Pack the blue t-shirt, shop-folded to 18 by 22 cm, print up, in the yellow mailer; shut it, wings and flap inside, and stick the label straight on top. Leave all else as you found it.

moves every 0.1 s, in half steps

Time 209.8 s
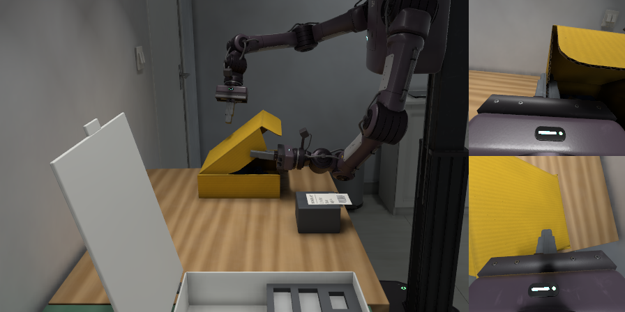C517 R492589639487588454402495517000e568519701 L510601589401487507508498600003e595566528

R489520448510488488500
R496522457508492494500
R502528467
R505532476
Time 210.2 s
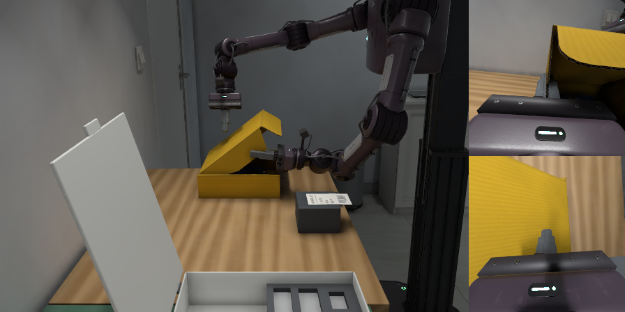C517 R490594629496591458400500509000e560518686 L510601588401486507508498600003e595566528

R507530483500500500500
R504518487
R504508493
R505502497
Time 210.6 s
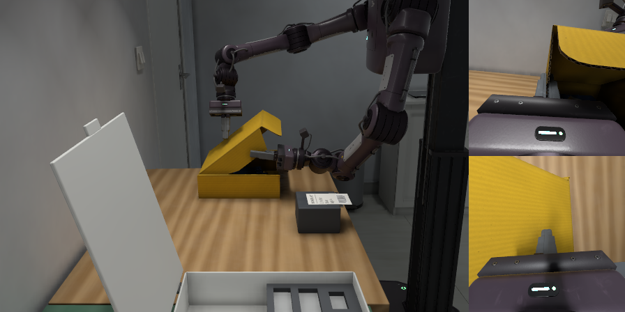C517 R490599626496591458400500509000e560520683 L510601588401486507507498600003e595566528

hold
hold
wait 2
R500498500
R499498502
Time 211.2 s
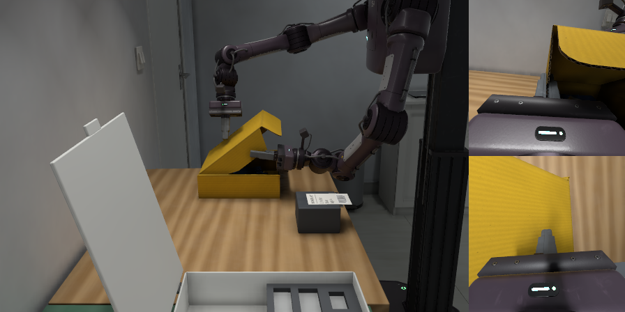C517 R490599626496591458400500509000e560520683 L510601588401486507507498600003e595566528

hold
hold
R502498501 L502498499502500501519
L504498499
R502498499 L511500499
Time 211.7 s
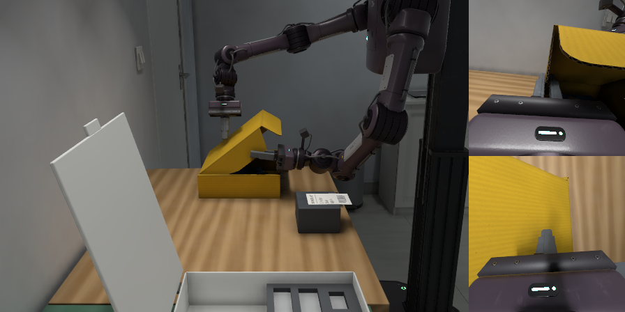C517 R490599626496591458400500509000e560519682 L511601588401486507507497600016e595566528

L518502497500500500515e516506503
L526504497e529508501
L537506497e535508500
L543506496e540508500
